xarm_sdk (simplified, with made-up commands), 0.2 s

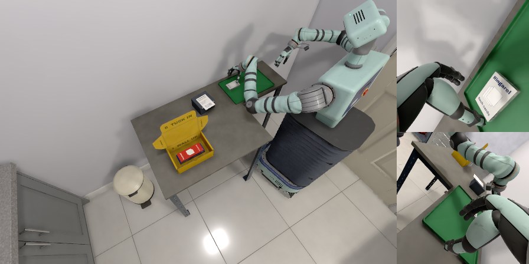R 429 -123 941, 2 14 -99, 17 98 14, 52, tips 12 7 104, 18 71 106, 4 71 105. L 601 150 883, 4 31 -95, -99 15 1, 71, tips 13 3 105, 17 -81 105, 3 -81 106. Base. Camera -77 962 1852, 44 -29 -85, -65 -76 -7
right.set_servo_cartesian([429.1, -123.3, 941.4, 171.9, -0.1, 170.2])
right.set_gripper_position(549)
right.move_thumb(12.4, 6.8, 104.3)
right.move_index(17.8, 71.4, 105.6)
right.move_middle(3.9, 71.4, 105.4)
left.set_servo_cartesian([601.4, 149.8, 882.7, 179.6, 18.1, -98.6])
left.set_gripper_position(752)
left.move_thumb(12.5, 3.0, 104.7)
left.move_index(17.4, -81.0, 105.4)
left.move_middle(3.2, -80.9, 105.7)
base.move(0.0, 0.0, 0.0)

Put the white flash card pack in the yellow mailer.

right.set_servo_cartesian([428.2, -122.5, 941.9, 171.9, -0.1, 170.2])
right.set_gripper_position(552)
right.move_thumb(12.4, 6.5, 104.2)
right.move_index(17.8, 71.6, 105.6)
right.move_middle(3.9, 71.6, 105.5)
left.set_servo_cartesian([602.3, 147.6, 883.1, 180.2, 17.9, -98.7])
left.move_middle(3.2, -81.1, 105.7)
